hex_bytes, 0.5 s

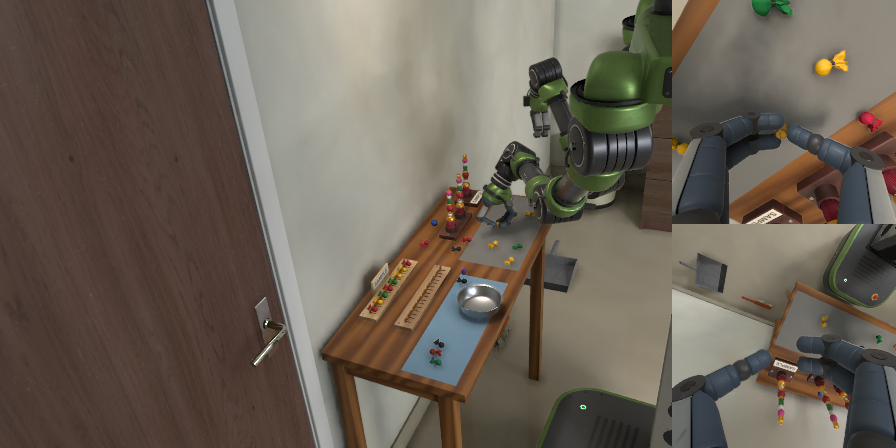R 529 851 1829, 0 100 -1, -4 -1 -100, 25, tips 0 -21 129, 12 20 131, -12 20 130. L 353 1056 1635, 0 100 0, -98 0 -19, 3, tips 0 11 129, 12 -8 131, -12 -10 131. Base. Camera 1880, -8 51 86, 99 15 0

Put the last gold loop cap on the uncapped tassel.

800800800800800800CE480080080080080080080080080073C98A4CA80C804C6BFD3800800800800800800800800800800800800
